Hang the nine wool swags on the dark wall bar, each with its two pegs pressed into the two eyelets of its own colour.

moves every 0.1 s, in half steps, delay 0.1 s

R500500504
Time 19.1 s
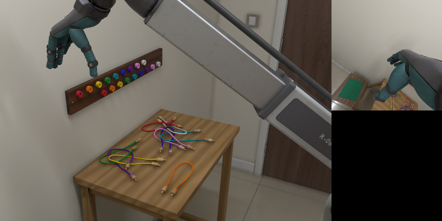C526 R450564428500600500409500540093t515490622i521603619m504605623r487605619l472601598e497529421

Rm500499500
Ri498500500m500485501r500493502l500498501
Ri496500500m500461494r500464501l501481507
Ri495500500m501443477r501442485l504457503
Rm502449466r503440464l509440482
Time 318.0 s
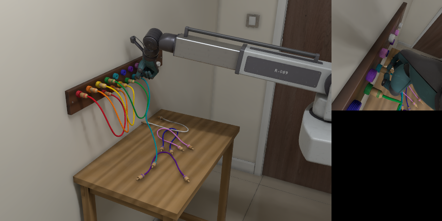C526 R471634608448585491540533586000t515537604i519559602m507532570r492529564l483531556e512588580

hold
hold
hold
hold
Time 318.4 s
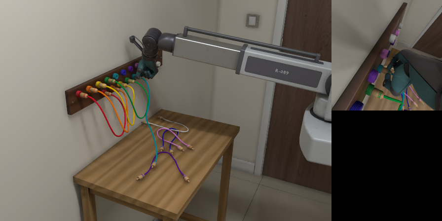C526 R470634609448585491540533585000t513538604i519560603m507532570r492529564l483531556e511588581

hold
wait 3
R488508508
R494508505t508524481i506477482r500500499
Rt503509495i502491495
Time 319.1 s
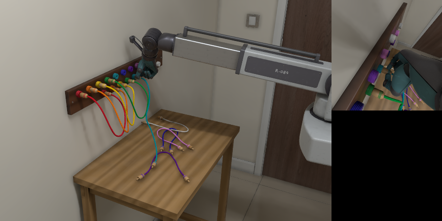C526 R470634609448585491540533585000t512538603i519560603m507532570r492529564l483531556e511589581

Rt499500500i500501500r499500500
Rt500499500r499500500
R494506505t500499500i499501501r500501500
Rt501499499i500501500r500500499
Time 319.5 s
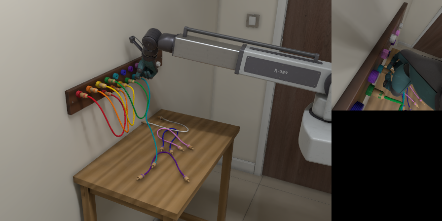C526 R470635609448585491540533585000t512537604i519562603m507532570r492529564l483531556e511588581

Rt500497501i499503501r500500499
Rt501491501i499507501m500500504r500500503l500499504
Rt503488501i498510502m500501511r500499506l500500505
Rt505492500i499506502m500502511r499501510l500501510
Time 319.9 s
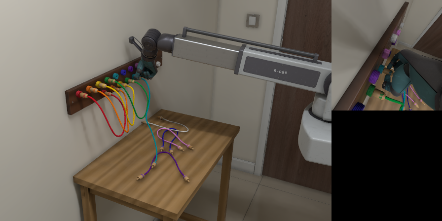C526 R470635609448585491540533586001t512532604i518565603m507532570r492529565l483531557e511589581

R501500502t504498499i500501501m499502510l500500507
Rm499503507r500502505l500500506
Ri500498500m500501503r500501503l500500504
R507502497m500501503r500501502
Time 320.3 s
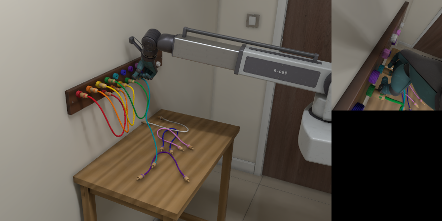C526 R470635609448585491540533586012t517525604i517570605m506535583r491530575l482531566e511589581

R512506492m500501502r500501502l500501502
R511504495m500501502l500501502
hold
Rl500501502
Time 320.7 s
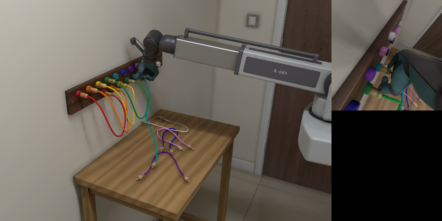C526 R471636608448585491540533586012t517526604i517570605m506536586r491531578l482531569e513589580

hold
R500500500
R504500498
R507500497t500501500i500498500
R505500498t501505500i501495499
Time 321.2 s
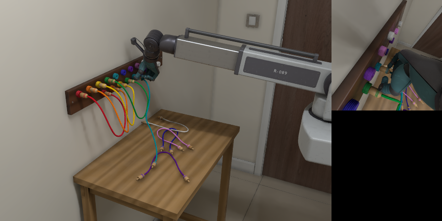C526 R472636608448585491540533586012t517526604i517569605m506536586r492532578l482532570e513589580

hold
Ri501495499
Rt500502500i500496500
Ri500496500
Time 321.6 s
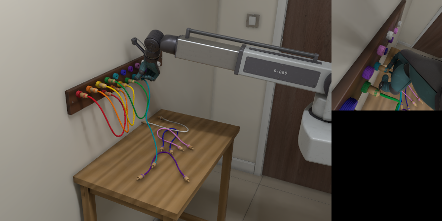C526 R472636607448585491540533586004t518531604i518564604m506536586r492532578l482532571e514589579

Rt500502500i500500501
Rt500503500i500501500
Rt500504500
Rt500504500
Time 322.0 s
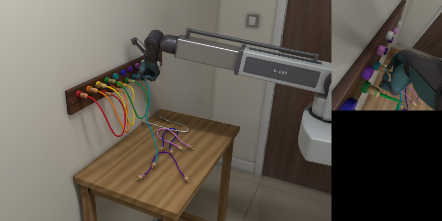C526 R472636607448585491540533585001t518533604i518563605m506536586r492532578l482532571e514589579

hold
R501500502t500500499i500498499
Rt501502498i501495498m500499497r500499496l501500498
Rt501501498i501496498m500498496l501499496
Rt500502499m500498496r500499496l502499496
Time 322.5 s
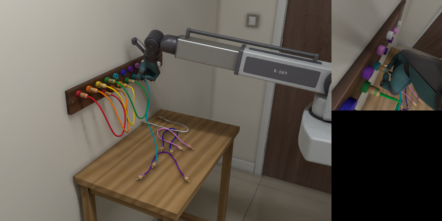C526 R473636607448585491540533586000t518535603i518562604m506536586r492531578l482532570e514589579

Rt500503499i500497499m500498496r500499496l501499496
Rm500498496r500499496l501499496
Rm500499496r500499496l501499496
Rt501503499i501496499m500499496r500499496l501500497
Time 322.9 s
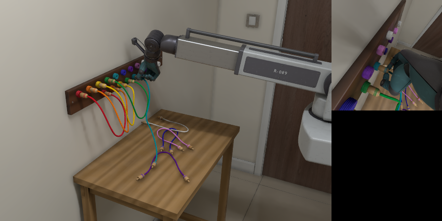C526 R473636607448585491540533585000t518536603i518561604m507533581r492530573l483531564e514589579

Rt501505498i501495498m500499496r500499496l501500498
R497498503t501508497i502492496m500499496r500499496l501501498
R494496505t501509496i502491495m500499496r500499496l501500498
R492496506t502510495i502490494m500500497r500499496l500500498
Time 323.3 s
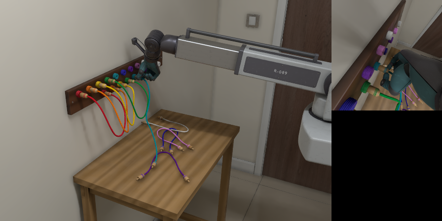C526 R473636607448585491540533585000t517536603i519561604m507532576r492529569l483530560e514589579

R488498508t502511494i502488493m500500497r500500496l500500498
R488500508t503513493i502487491
R488500508t504514492i502485490m500500497r500500497
Rt505515492i502484489r500500497
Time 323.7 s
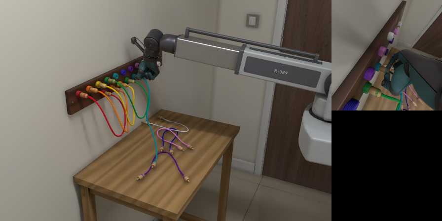C526 R472635608448585491540533585000t515537603i520561604m507532572r492529565l483530557e513589580

hold
hold
R488502508
R484502509
R484500509
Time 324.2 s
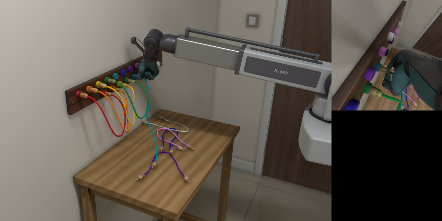C526 R472635608448585491540533585000t514537602i519560604m507532570r492528564l483530557e513589580

hold
R486500508499498498500
hold
hold
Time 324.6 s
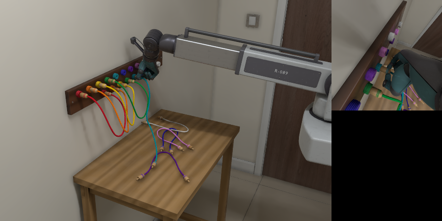C526 R471635608448585491540533585000t513537602i519560604m507532570r492528564l483530557e512589580

R483500510
R481500511
hold
R483500510
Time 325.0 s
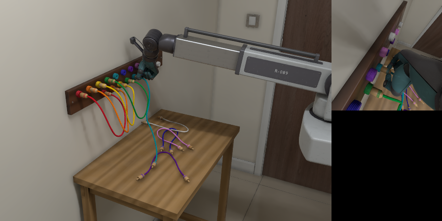C526 R471635608448585491540533585000t511537602i519561604m507532570r492528564l483530557e512589580

hold
hold
R483500510
R481500511
hold
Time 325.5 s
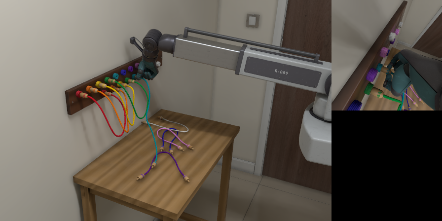C526 R471635608448585491540533585000t511538602i518561604m507532570r492528564l483530557e511589580

R482502513
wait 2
R488500508499496498500
R495500504
hold
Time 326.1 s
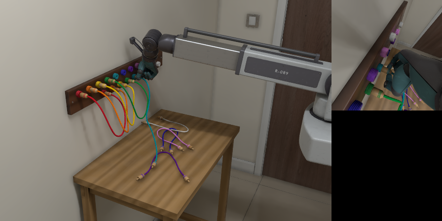C526 R471635608448585491540533586000t510538602i518561604m507532570r492528564l483530557e511589580

R494500505
hold
hold
R499500503500500500500
hold
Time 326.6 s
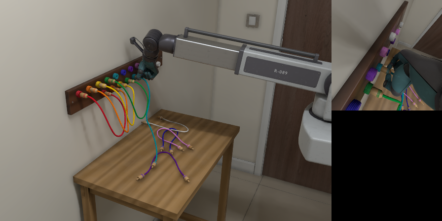C526 R471635608449585490539533586000t512537602i519561604m507532570r492528564l483530557e512589580

Rt507514492
hold
R499500503
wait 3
R499500503
hold
hold
R499500503
hold
Rt503508496i502491495r500500499
Rt500501500i500499500r500500499
Rt500499500i500501500r499500500
Rr499500500
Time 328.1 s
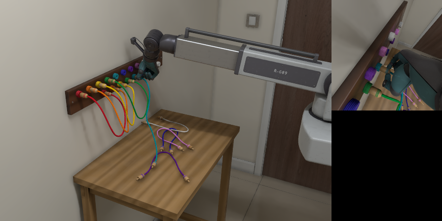C526 R471635608448585490539533586000t513537603i518562605m507532570r493528564l483530557e513589580

Rt501498499i500500499r500500499
Rr500500499
Rt500495500i499504500
Rt502492501i499506501m500501507r500500504l500500506
Rt504492502m500501506r499502509l500500505
Rt504497501i500502500m500502511l500501509
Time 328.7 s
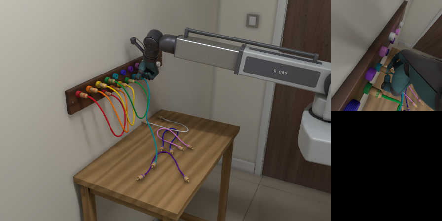C526 R471636608449585490539533586005t514529603i518567605m507532573r492528567l483530560e513589580

R499498503m500503510r499501504l500501505
R494496505t501501500i500499500m500501506r500501503
R492496506t500503500i500497500m499503506r500501504l500502506
Rt500505500i500496500r500501504
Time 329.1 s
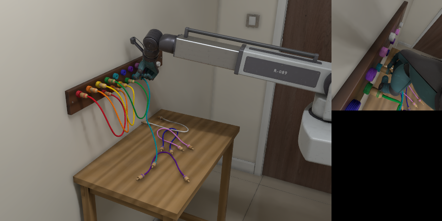C526 R471635608449585490539533586009t517528604i518568605m507535583r491530574l482531565e512589580

Ri500495499l500501504
Ri501495499
Ri501495499
Rt500501500i500501500
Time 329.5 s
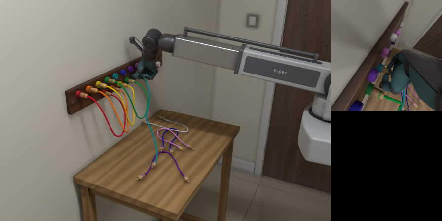C526 R470635609449585490539533586003t517532604i518563605m506536587r491531578l482532570e512588580

Rt500502500i499501500
Rt500503500
Rt500504500
Rt500503500
Rt501504497i501494497m500499498r500500498l500500499
Rt502510494i503487493m501498496r500499496l501499497
Rt503515490i504483489l502499496
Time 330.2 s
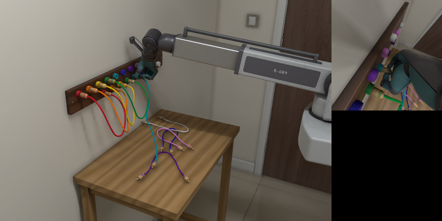C526 R470635609449585490539533586000t517536604i518563605m506537587r491531578l482532570e512588580

Rt502515491i503484490m500498496r500499496l502499496
Rt502516491i503484490m500498496r500499496l502500496
Rm500498496r500499496l501499496
Rm500499496r500499496l501499496
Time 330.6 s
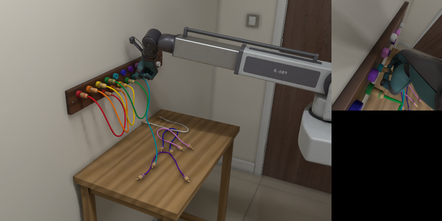C526 R470635609449585490539533586000t518537603i519561604m506534581r492530574l483531565e512588580

Rm500499496r500499496l500499496
Rm500499496r500499496
Rm500499496r500499496l500500498
Rm500499496r500499496l500501498
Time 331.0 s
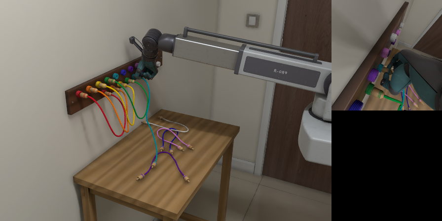C526 R470635609449585490539533586000t518537603i519561604m507532576r492529569l483530559e512588580

R500500504
Rm500500497r500500497
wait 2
R503500503m500501498r500501497l501500500
R505500502
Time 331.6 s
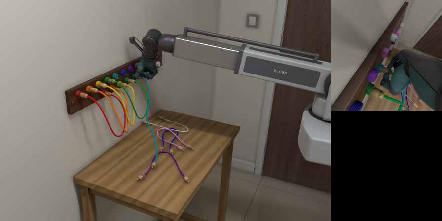C526 R470635609449585490539533586000t518537603i519561604m507532571r492528566l483531557e512589580

hold
hold
Rt501508495i502492495r500500499
R501498502t500501500i500501500r500500501
Rt500499500r500500501
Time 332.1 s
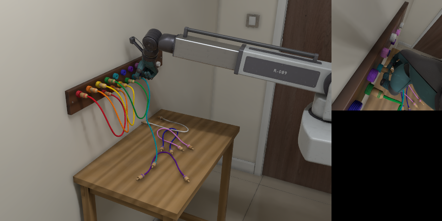C526 R470635609449585490539533586000t518536604i519562604m507533570r492529565l484531556e512588580

R504496500r499500500
R520490491499496498500t500499500i499500500r500500499
R540484476499490498500t500499500i500501500
R556486458501480497500t500495499i499504500m500500501r500500499l500500501
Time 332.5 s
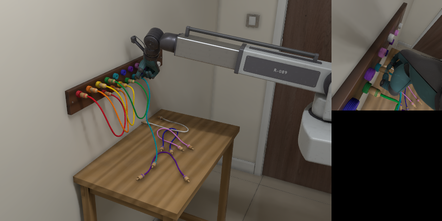C526 R473634607450586489538533587000t518535604i518563605m507533570r492529565l484531557e514588580

R561496444505468496500t499492500i499506500m500502505r499501506l499500506
R559510436506458493500m500501511l500499507
R556522433507454490500m500502511l499501509
R550530436507450492500m500501505r500501503l500501504
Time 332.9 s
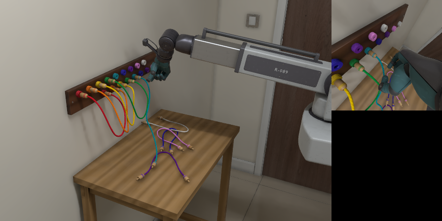C526 R486634595456588481516529594009t517527604i517569605m507534577r492529571l483530562e528587572

R546536436508448494500t500499500m500501503r500501503l500501503
R540540438508448494500m500501503r500501503l500501502
R536542442508448494500r500501503l500501502
R532544444509448496500m499501503r500501503l500501502
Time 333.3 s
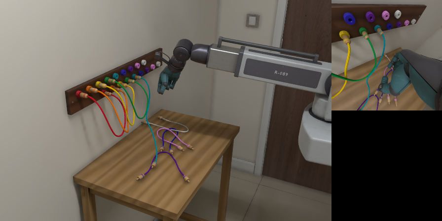C526 R496642581469591473482522596011t517526604i517569605m507535583r492531575l482531566e543594563

R529546443510448498500m499501503l500501504
R528550444510448498500i500500501
R525552447511448500500m500501502
R522554446511448500500
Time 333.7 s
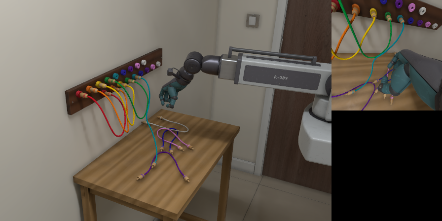C526 R502652568482594471447515584012t517526604i517570605m506536586r492532578l482532570e553602557

R519556445510448498500
R518558446508448494500
R516562447506448493500
R512568449505450496500
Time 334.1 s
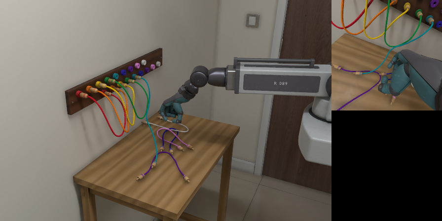C526 R507664556495596474420512559012t517526604i517570606m506536586r492532578l482532570e558612552

R507570451504452500500
R497570460504458509500
R489568470505466515500
R480558485504476514500
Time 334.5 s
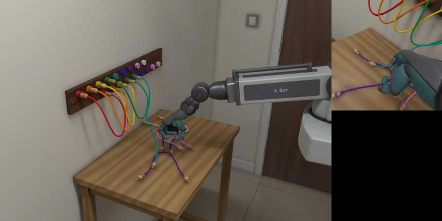C526 R508679547500597477405507531012t517526604i517570606m506536586r492532578l482532570e560623549

R475546498502486510500
R482526504
R494508505501498502500
R499500503
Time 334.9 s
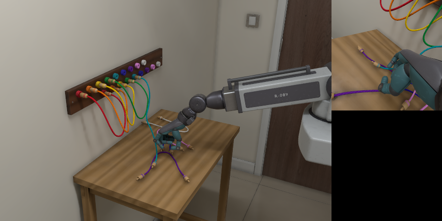C526 R504687545496598479402501522012t517526604i517570606m506536586r492532578l482532570e558633550

hold
hold
hold
R501510487485502491500t500501500i500498499
R500522470471502480500t500504499i500495498m500499499r500499498l501500499
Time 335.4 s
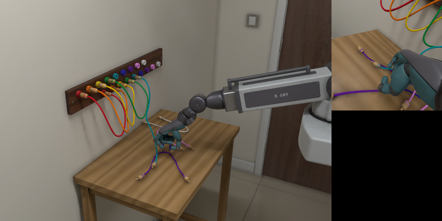C526 R504687545496598478402501522012t517526604i517570606m506536586r492532578l482532570e558633550

R496528462462504473500t500501500i500499500m500500501r499500500l500500501
R488528464458504470500t500504499i500496499m500499499r500499498l501500500
R471526478462502473500t500500501i500501500m500501501r500500501l500500501
R452524495471502478500
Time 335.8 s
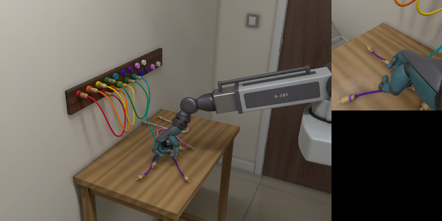C526 R503693536513587453405525521006t517529603i518566605m506536586r491531578l482532570e550636552

R440516514484502488500t500498500m500501501
R441512524t500499500
R463516521
R486524508
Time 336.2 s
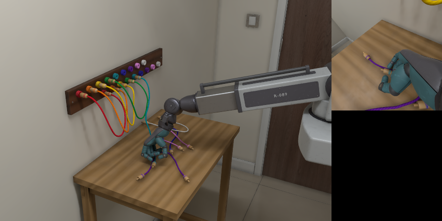C526 R491696539520581445408535518009t517528604i518568605m506537587r492531579l482532570e532642560

R499530503r500500499
R501530502t500502500i500499501
R501522502t500505500i500496500
Ri500496500
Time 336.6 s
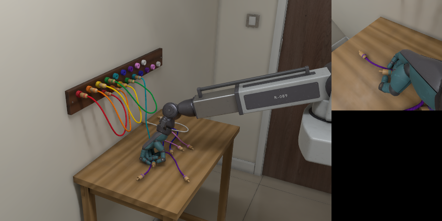C526 R491701539519581445408534518008t517529604i518567605m506537587r492531577l482532569e532646560

R501512502i500495500
R501512502i501495500
R503512501t500501500i501495499l500501502
R502512499t500497499i501495498
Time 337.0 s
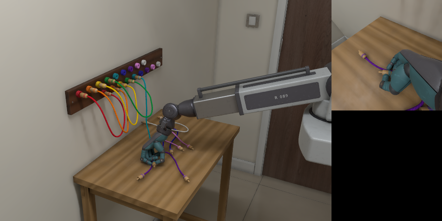C526 R491701539519582446408533519002t517532605i518562605m506537587r492530576l482531569e532646559

Ri500495498
Ri500495499
Ri501495499
Rt500501500i500499499
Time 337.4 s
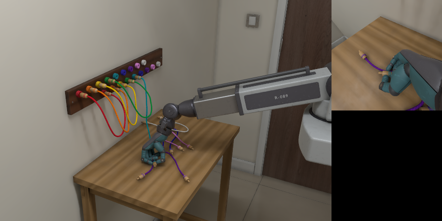C526 R491701539518583447408533519002t517529604i519557604m506537587r492530576l482531569e532646559

R503510501t501505499i501497498m500499498r500501500l500501501
R512498497t501508498i501494496m500498496r500500497l501500498
R525486491t501509496i502492495m500498496r500499496l502499496
R539482485t501508496i502491495m500498496r500499496
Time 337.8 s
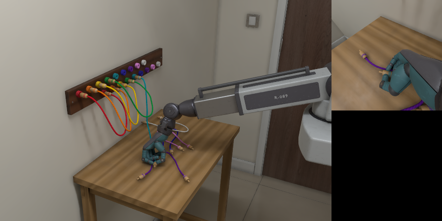C526 R492701539519582446408533519000t518533605i519557604m506535584r492530575l482531567e533646559

R547486483496500500500i501492495m500498496r500499496l502500496
R540504487t499504497i499494497m500498496r500499496l501500496
R527520492m500499496
R514518496t499501499i500497498m500500499r500500499l501500501
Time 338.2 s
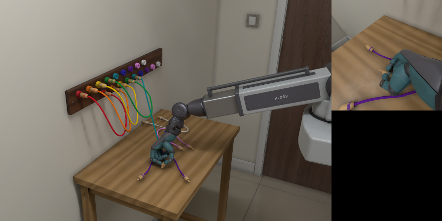C526 R501700535519581445408534518000t518534606i519557604m506533579r492529571l484530562e541644557

Rt499496498i500505500m500501503r499501503l500501504
Rt499492499i499510501m500503507l499501505
R500500500t499492500i498512501r500501503l499501504
R502486505t500495500i499508501m500502504r500501503l499500503
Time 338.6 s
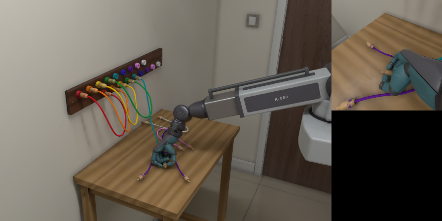C526 R502701535519581445408534518006t517529604i518564605m507535583r491529573l483531565e543646556

R507474510501500502500m500501503r500501503l500501503
R512472517507500516500r500501503
R515478519513500534500l500501502
R521482523514502536500i500499500l500501503
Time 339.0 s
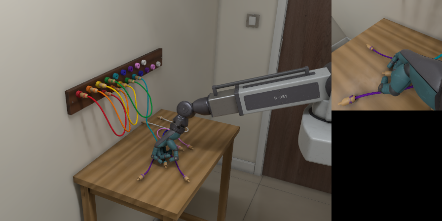C526 R503697537512584448405526519012t517526604i518570606m507536587r492531577l482532568e546642556

R522486525511502526500
R514492518507500515500
hold
R499500503
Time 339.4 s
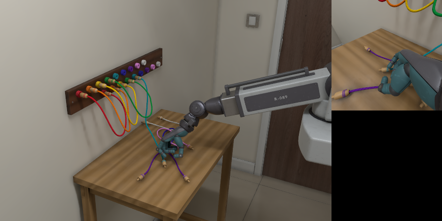C526 R507694541498589454403508521012t517526604i518569606m507536587r492531578l482532570e559641556

hold
hold
hold
hold
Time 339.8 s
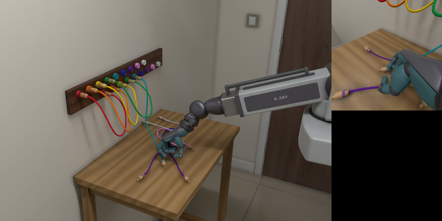C526 R506694541498589454403508521012t517526604i518569606m507536587r492531578l482532570e559642556

hold
hold
hold
hold
